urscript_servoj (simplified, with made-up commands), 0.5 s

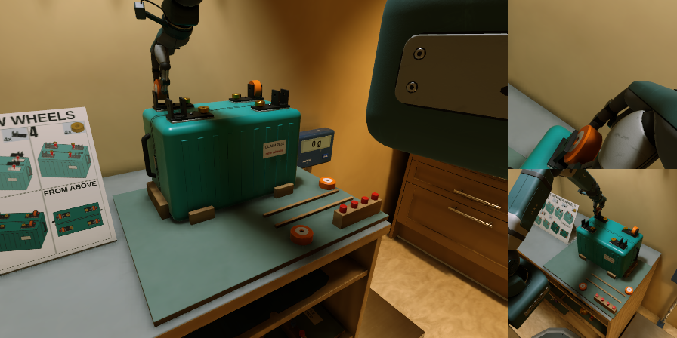R joints -2 51 83 8 14, 748 41 298, 3 15 -99, 98 -17 0, 29, tips 15 16 124, 15 74 126, 7 45 65. Torso joints 853. Base. Camera 57 334 399, 69 -60 -41, -65 -76 1
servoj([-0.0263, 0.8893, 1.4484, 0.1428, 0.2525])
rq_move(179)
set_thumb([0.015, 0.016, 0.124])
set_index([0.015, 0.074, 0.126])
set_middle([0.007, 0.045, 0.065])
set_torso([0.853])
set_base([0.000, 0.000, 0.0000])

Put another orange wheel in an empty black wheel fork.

servoj([-0.0269, 0.9160, 1.4430, 0.1215, 0.2530])
rq_move(220)
set_thumb([0.015, 0.023, 0.123])
set_index([0.016, 0.068, 0.125])
set_base([0.000, 0.000, -0.0001])
